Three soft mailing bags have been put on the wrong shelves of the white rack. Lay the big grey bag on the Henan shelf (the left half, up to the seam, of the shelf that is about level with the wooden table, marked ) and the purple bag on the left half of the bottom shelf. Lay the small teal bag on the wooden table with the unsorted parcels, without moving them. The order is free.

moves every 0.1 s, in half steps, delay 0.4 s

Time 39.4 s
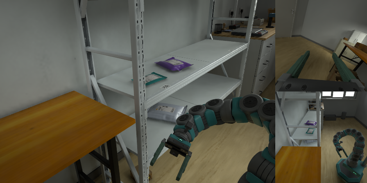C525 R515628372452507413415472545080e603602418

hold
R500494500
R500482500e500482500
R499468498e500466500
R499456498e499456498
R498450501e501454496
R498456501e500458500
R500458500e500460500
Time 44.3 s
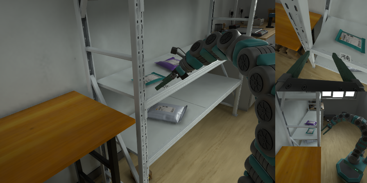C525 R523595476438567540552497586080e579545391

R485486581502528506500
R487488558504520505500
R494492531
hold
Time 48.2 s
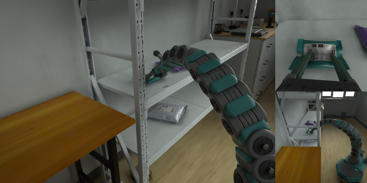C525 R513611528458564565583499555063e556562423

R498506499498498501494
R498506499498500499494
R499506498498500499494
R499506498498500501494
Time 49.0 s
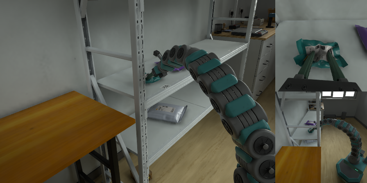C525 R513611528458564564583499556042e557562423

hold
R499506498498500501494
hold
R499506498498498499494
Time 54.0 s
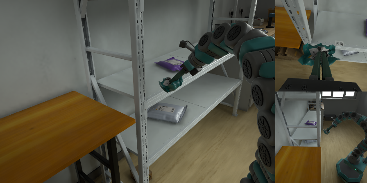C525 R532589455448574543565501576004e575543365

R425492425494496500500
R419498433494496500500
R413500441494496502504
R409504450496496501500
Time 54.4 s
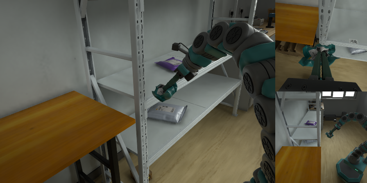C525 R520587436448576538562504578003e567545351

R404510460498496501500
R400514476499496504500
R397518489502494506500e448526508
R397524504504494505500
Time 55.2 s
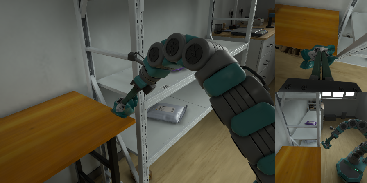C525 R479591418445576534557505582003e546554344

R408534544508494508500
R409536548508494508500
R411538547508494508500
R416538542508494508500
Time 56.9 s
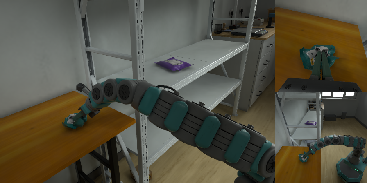C525 R427619442433564537548500588003e517573373

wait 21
R500502500500500500540
R500502500500500500540
R502504499500500500540
R502504501500500500540
R501502502499500498540
R500502500499500498535
hold
hold
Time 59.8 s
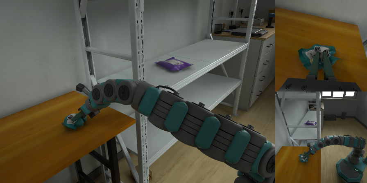C525 R426619442433564537548500588021e517573373

R502500501
hold
hold
hold
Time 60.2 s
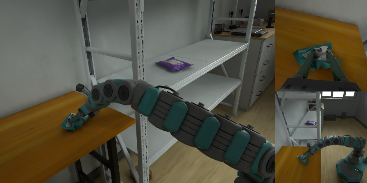C525 R426620441433565537548499588056e517573373

R506494498
R518472491
R533450483
R549432476
R565430472499500498500
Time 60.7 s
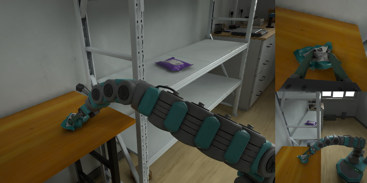C525 R427619441433565537548499588056e517573373

R581448471500500494500
R594468474501500489500e544478448
R604490478500500485500
R604500479502500485500
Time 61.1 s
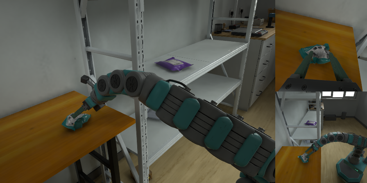C525 R437607436433565537548500588056e525565366

R607506481502500485500
R610506484502500485500
R609508495502500485500
R607508506502498485500e535492478
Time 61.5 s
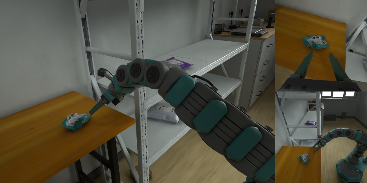C525 R459603431439569538548494588056e536561354

R605510521503498487500
R603512536505498488500
R596512548509498489500
R590514562510498491500
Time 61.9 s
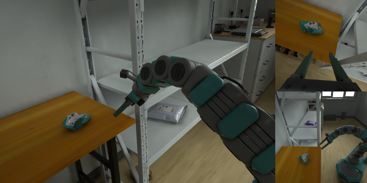C525 R483604429445574539546488588056e546558347

R582514573510496493500
R576514579512496492500
R571514584515496494500
R569516585515496494500
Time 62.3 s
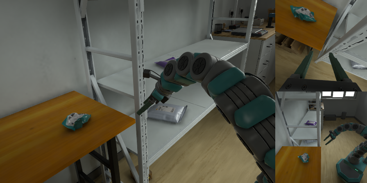C525 R504607439449575542543480588056e556554351

R572516586513498494500
R571516584513498494500e541496565
R572514586515498494500
R571516584515496494500
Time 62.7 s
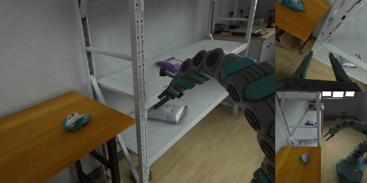C525 R520610456450573547538470587056e567550365

R570520582515494494500
R571522584517494493500
R568526581517492493500
R567532579517488493500
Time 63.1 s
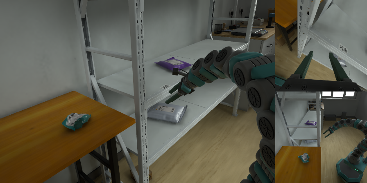C525 R535614474451570552534461585056e578550380

R569536576519486493500
R568542573519484493500
R565542571521480492500
R563546570523478494500
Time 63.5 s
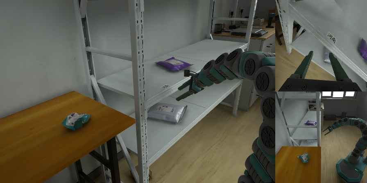C525 R550620492449566556525449582056e594553396

R562550566523476494500
R559556563521474494500
R555558564521474494500
R548564561521474494500
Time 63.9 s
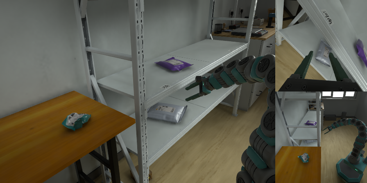C525 R564630508443560557510436577056e615564413

R544566562523474492500
R535570561520474490500
R530572562519476486500
R523572562519478484500
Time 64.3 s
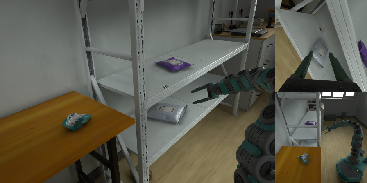C525 R577643522434553553492425565056e630583429

R515566556517478487500
R510562551515480487500e471560574
R506562552514482484500e473550576
R502566553514482484500e480552576
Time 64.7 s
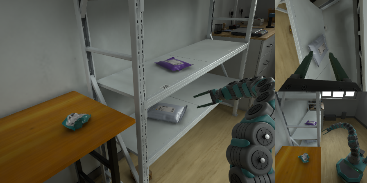C525 R585662538428553545470418549056e630601447

R497562551512482484500e484550571
R497550540511486487500e487546558
R494532524508490492500e489536534
R497512511
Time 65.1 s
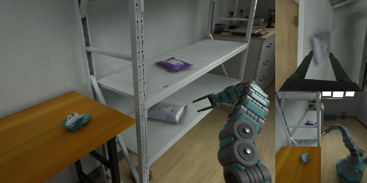C525 R587674548428556540456417536056e624614464

hold
hold
hold
hold
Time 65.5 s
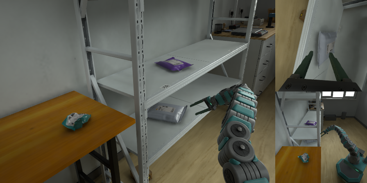C525 R586682555428559537448419527056e622621472

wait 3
R482518511
R468542526
R459558532
R458558535
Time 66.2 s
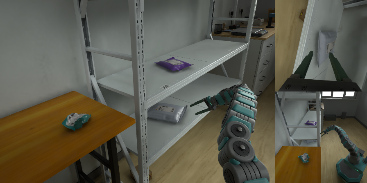C525 R586682555428559538448419528056e622621472

R459538530
R463520523
R466504518
R467502517
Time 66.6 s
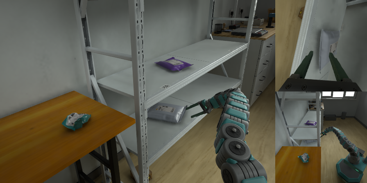C525 R578694562428559537448419528056e615632479

R467500515
R471500514
R482498509
hold
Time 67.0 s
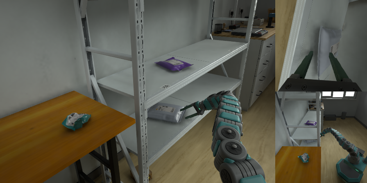C525 R570697566428559537448419528056e610637483

hold
hold
hold
hold
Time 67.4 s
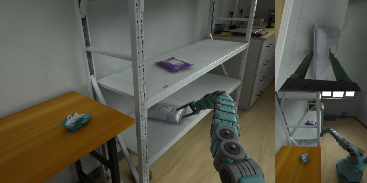C525 R566697568428559538448419528056e607638484

hold
R502498499
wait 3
R499498498500500500493
hold
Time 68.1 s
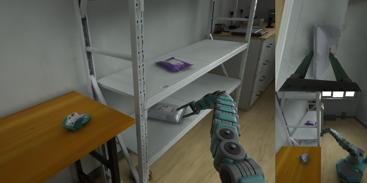C525 R567697568428559538448419528056e607638484

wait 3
R498498501500500500493
hold
R499498498500500500493
hold
R499498498502500499493
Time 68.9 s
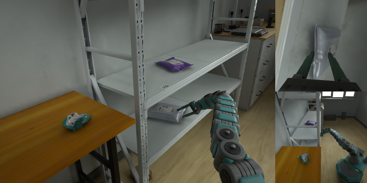C525 R567697569428559538448419528045e607639484

hold
R498498501500500500493
R498498501
R499498498500500500493
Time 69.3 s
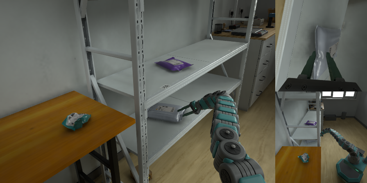C525 R567697569428559538448419528031e607638484

hold
R499498498500500500495
hold
R498498501500500500497
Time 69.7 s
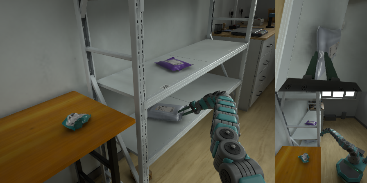C525 R567697569428558538448419527017e607638484

hold
R499498498502500499497
hold
hold
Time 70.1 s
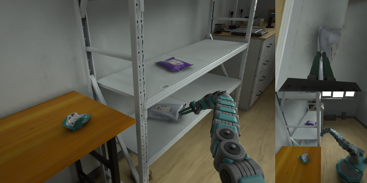C525 R567697568428558538448419528005e607639484

hold
hold
R501494498500500500504
R510474493
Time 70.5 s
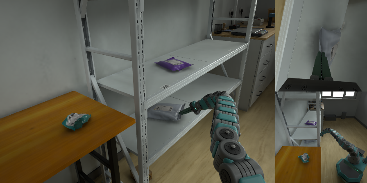C525 R567697568428558538448419527001e607638484

R522450488501500504500
R531434483504498505500e533462485
R534432480504498505500
R530436481502500506500
